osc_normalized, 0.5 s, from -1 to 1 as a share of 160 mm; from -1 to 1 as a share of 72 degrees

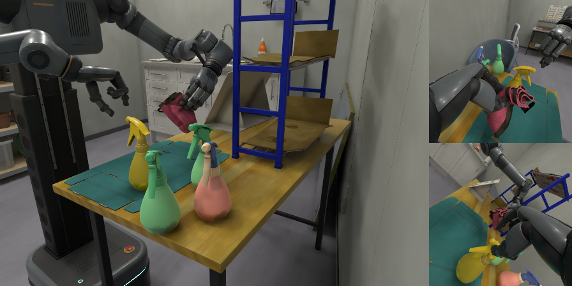R 442 -51 234, 27 32 -91, 7 94 35, 23, tips 17 19 123, 26 74 125, 6 44 75, -13 40 67. L 508 144 215, -43 -47 -77, -75 67 1, 5, tips 18 -28 124, 24 -50 125, 6 -48 125, -12 -45 120. Base. Camera 1148 -534 413, -58 75 -34, 79 61 -1

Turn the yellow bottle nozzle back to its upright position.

[0.075, 0.031, -0.061, 0.000, 0.000, 0.000, 0.81, 0.006, 0.082, -0.012, -0.010, -0.080, -0.020, 0.000, 0.000, -0.013, 0.000, 0.000, -0.013, 0.000, 0.000, 0.000, 0.000, 0.000, 0.000, 1.00, 0.000, 0.000, 0.000, 0.000, 0.000, 0.000, 0.000, 0.000, 0.000, 0.000, 0.000, 0.000, 0.000, 0.000, 0.000]
